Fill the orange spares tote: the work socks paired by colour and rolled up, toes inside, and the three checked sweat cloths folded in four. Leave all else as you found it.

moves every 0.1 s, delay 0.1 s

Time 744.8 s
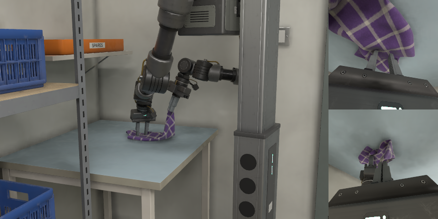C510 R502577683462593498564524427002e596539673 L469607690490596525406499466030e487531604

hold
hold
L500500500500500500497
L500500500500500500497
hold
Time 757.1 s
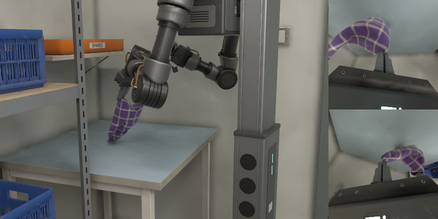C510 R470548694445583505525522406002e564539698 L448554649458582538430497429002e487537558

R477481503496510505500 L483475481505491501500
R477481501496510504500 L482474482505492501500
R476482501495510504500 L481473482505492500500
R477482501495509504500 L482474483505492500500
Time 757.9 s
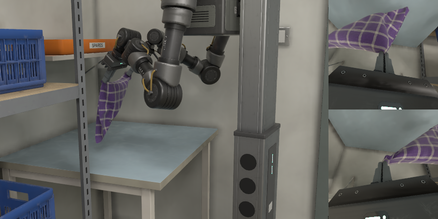C510 R453534695438578510500513401002e548533705 L435536636450577539446507416002e495540561

R491493500498504501500 L492489493
R495496501499502501500 L496493496501498500500
R498498501
hold
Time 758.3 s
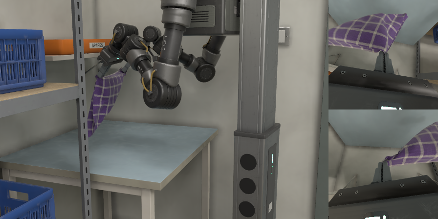C510 R448531695436576512493510401002e543531707 L431531633447575539451510414002e494540563

L500500499
hold
hold
hold
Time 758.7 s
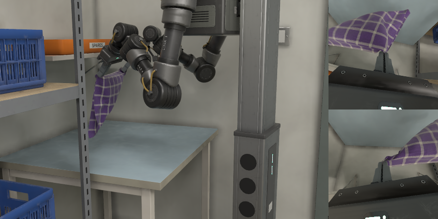C510 R448531694436576511493509401002e543531706 L431531633447575539451510413002e494540563

hold
hold
hold
hold
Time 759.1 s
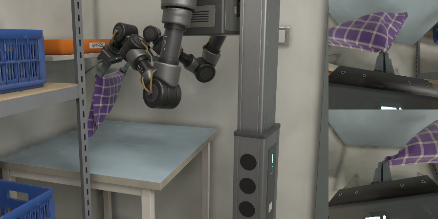C510 R448531695436576511493509401002e543531706 L431531633447575539451510413002e494540563

hold
hold
hold
hold
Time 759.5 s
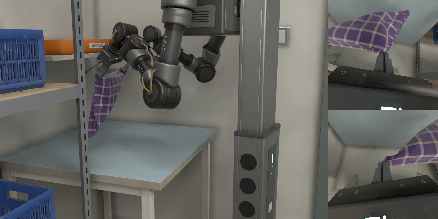C510 R448531694436576511493509401002e543531706 L431531633447575539451510413002e494540563

hold
hold
hold
hold
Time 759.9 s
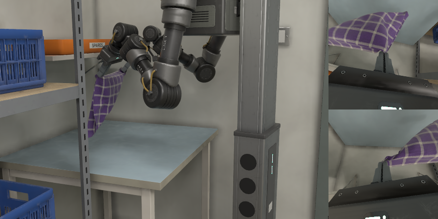C510 R448531694436576511493509401002e543531706 L431531633447575539451510413002e494540563

R501500501502498499500
R501500500505494498500
R500500499508489497500
R500500498510486496500
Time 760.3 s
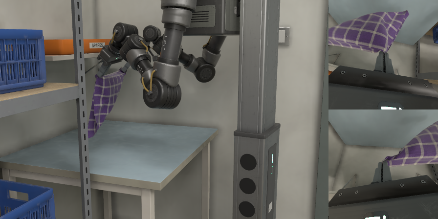C510 R448531694437577511499513401002e543531705 L431531633447575539451510413002e494540563

R500500498511484495500
R500500498512484495500
R500500498512484496500
R500500499512484496500e496498500
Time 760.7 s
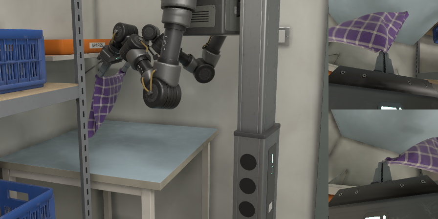C510 R448531693439579509520527406002e541532702 L431531633447575539451510413002e494540563

R500500499511484495500
R500500499511484495500
R500500498512484497500
R500500498513484499500
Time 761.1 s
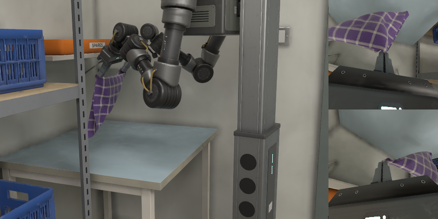C510 R448531693442581508542538418002e540531700 L431531633447575539451510413002e494540563

R501500499513485502500
R501500500513486505500
R501500500513486506500
R500500499513486506500
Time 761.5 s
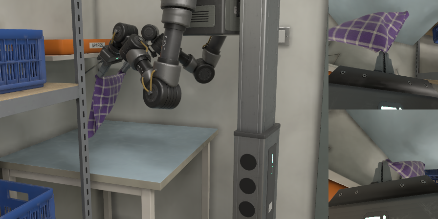C510 R448531692437577510555553436002e544533701 L431531633447575539451510413002e494540563

R500499499513486507500
R500500499513486507500
R501500500513486506500
R501500499513486506500
